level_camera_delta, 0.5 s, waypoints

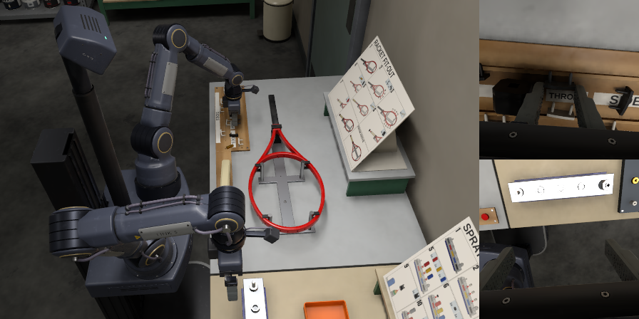R -43 885 514, 0 100 0, 5 0 -100, 110. L -55 1212 1408, 0 100 0, 4 0 -100, 36. Base. Camera 1231, -2 72 70, 100 3 0

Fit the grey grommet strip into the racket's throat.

R500500500500500500500 L502478497500502500465 B500500500
